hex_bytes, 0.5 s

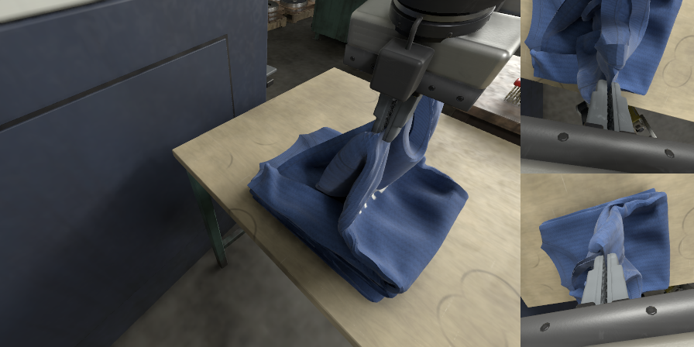R 271 177 347, 0 100 5, 67 4 -74, 3. L 145 176 226, 14 98 16, 71 2 -71, 3. Base. Head 0 49. Camera 1256, 0 75 66, 100 0 0

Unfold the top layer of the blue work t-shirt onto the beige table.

7BE8347CE8037D87E5FE28438347E37EC84B832FB1800800800800800
